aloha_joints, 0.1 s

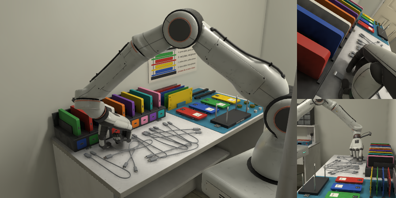R joints -37 47 85 -61 78 120, 633 250 -3, 13 3 -99, 16 -99 -1, 10, tips 24 44 154, 25 90 156, 9 62 105, -14 57 93, -30 56 84. Torso joints 518. Base. Camera -317 684 572, 79 -51 -34, -55 -84 -2
[-0.639, 0.825, 1.477, -1.066, 1.365, 2.092, 0.07, 0.024, 0.044, 0.154, 0.025, 0.090, 0.156, 0.009, 0.062, 0.105, -0.014, 0.057, 0.093, -0.030, 0.056, 0.084, 0.518, 0.000, 0.000, 0.000]

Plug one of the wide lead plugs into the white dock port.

[-0.639, 0.833, 1.465, -1.060, 1.375, 2.098, 0.08, 0.024, 0.043, 0.155, 0.024, 0.090, 0.156, 0.009, 0.062, 0.105, -0.014, 0.057, 0.094, -0.030, 0.055, 0.085, 0.518, 0.000, 0.000, 0.000]
